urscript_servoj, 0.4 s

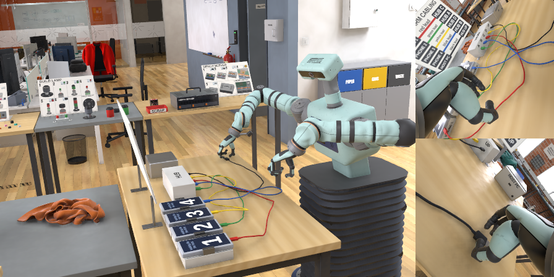R joints 72 96 -67 130 74 -60 77, 488 -289 10, 0 0 -100, 99 13 0, 13, tips 14 21 91, 14 58 92, 6 36 62. L joints 77 105 -55 114 127 -62 12, 495 328 131, 0 -1 -100, -82 58 0, 14, tips 14 -21 91, 14 -58 92, 5 -36 62. Torso joints 160. Base. Camera 1111 1612 696, -26 -92 -28, -96 28 -5
servoj([1.2608, 1.6711, -1.1681, 2.2708, 1.2863, -1.0534, 1.3505]) # right
rq_move(212) # right
set_thumb([0.014, 0.021, 0.091]) # right
set_index([0.014, 0.058, 0.092]) # right
set_middle([0.006, 0.036, 0.062]) # right
servoj([1.3467, 1.8378, -0.9615, 1.9945, 2.2214, -1.0781, 0.2031]) # left
rq_move(211) # left
set_thumb([0.014, -0.021, 0.091]) # left
set_index([0.014, -0.058, 0.092]) # left
set_middle([0.005, -0.036, 0.062]) # left
set_torso([0.160])
set_base([0.000, 0.000, 0.0000])

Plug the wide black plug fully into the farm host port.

servoj([1.2296, 1.6531, -1.1777, 2.2637, 1.2315, -1.0359, 1.3685]) # right
rq_move(211) # right
rq_move(212) # left
set_thumb([0.014, -0.020, 0.091]) # left
set_middle([0.005, -0.037, 0.062]) # left
